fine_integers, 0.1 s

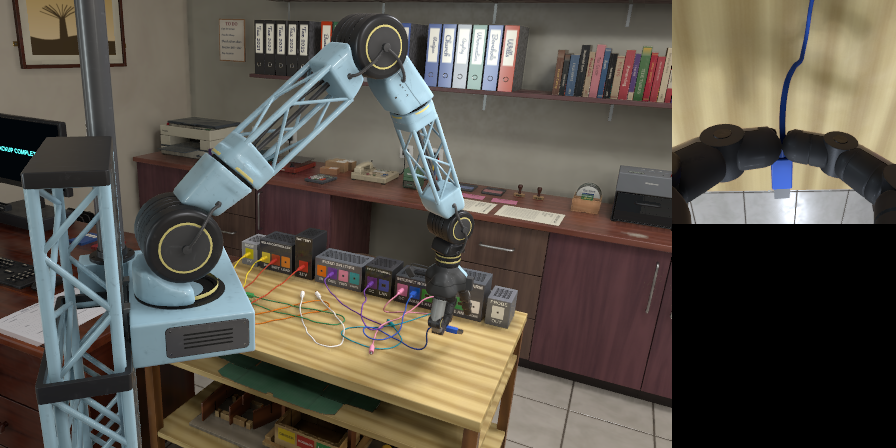R 692 95 898, 5 2 -100, 75 66 5, 0, tips 0 -14 157, 30 112 167, 0 9 160, -30 112 167. Base. Camera -9 -986 1565, 33 89 -31, 94 -34 4
69200,9485,89757,12725,28323,620,0,0,-1409,15748,3034,11230,16685,0,908,16041,-3034,11228,16685,0,0,0

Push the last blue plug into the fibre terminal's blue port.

68396,14258,90064,9120,29743,686,0,0,-1174,15645,3034,10849,16975,0,409,15746,-3034,10767,16967,9,0,2
